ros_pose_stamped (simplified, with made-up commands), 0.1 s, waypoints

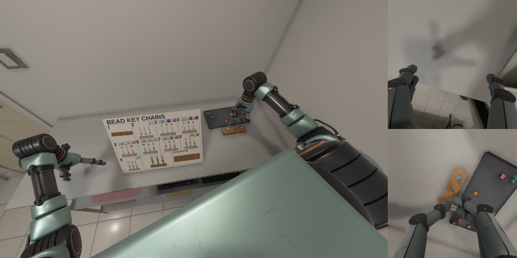R 432 -469 926, 0 0 -100, 98 22 0, 3, tips 0 -10 146, 12 6 146, -12 12 147. L 522 339 876, 0 0 -100, 0 -100 0, 126, tips 0 75 145, 12 -74 147, -12 -74 147. Base. Camera 119 -33 1486, 52 -26 -81, -44 -90 0
right_pose: {position: {x: 0.4317, y: -0.4694, z: 0.9263}, orientation: {x: 0.626, y: 0.780, z: -0.001, w: 0.001}}
right_gripper: {position: 0.0026}
right_thumb: {thumb_x: 0.0000, thumb_y: -0.0103, thumb_z: 0.1461}
right_index: {index_x: 0.0115, index_y: 0.0065, index_z: 0.1458}
right_middle: {middle_x: -0.0115, middle_y: 0.0122, middle_z: 0.1474}
left_pose: {position: {x: 0.5220, y: 0.3395, z: 0.8761}, orientation: {x: -1.000, y: 0.000, z: 0.001, w: 0.001}}
left_gripper: {position: 0.1261}
left_thumb: {thumb_x: 0.0000, thumb_y: 0.0751, thumb_z: 0.1454}
left_index: {index_x: 0.0115, index_y: -0.0741, index_z: 0.1465}
left_middle: {middle_x: -0.0115, middle_y: -0.0741, middle_z: 0.1465}
base: {forward: 0.0000, left: 0.0000, turn_left: 0.000}

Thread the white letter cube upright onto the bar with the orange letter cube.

right_pose: {position: {x: 0.4262, y: -0.4659, z: 0.9189}, orientation: {x: 0.626, y: 0.780, z: -0.001, w: 0.001}}
right_gripper: {position: 0.0000}
right_thumb: {thumb_x: 0.0000, thumb_y: -0.0063, thumb_z: 0.1446}
right_index: {index_x: 0.0115, index_y: 0.0063, index_z: 0.1466}
right_middle: {middle_x: -0.0115, middle_y: 0.0064, middle_z: 0.1455}
left_pose: {position: {x: 0.5217, y: 0.3393, z: 0.8763}, orientation: {x: -1.000, y: 0.000, z: 0.001, w: 0.000}}
base: {forward: -0.0002, left: -0.0007, turn_left: 0.000}
